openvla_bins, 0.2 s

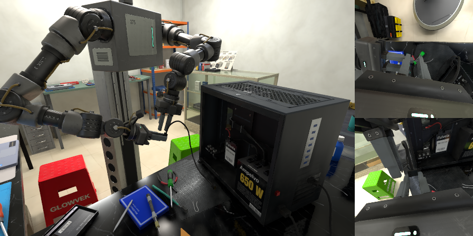R -64 81 780, 84 21 50, 43 31 -85, 23. L -62 45 807, -26 94 22, 87 13 48, 20. Base. Camera 1321, -2 -93 -36

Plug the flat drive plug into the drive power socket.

128 128 128 128 128 128 0 128 128 128 128 128 128 46 128 128 128
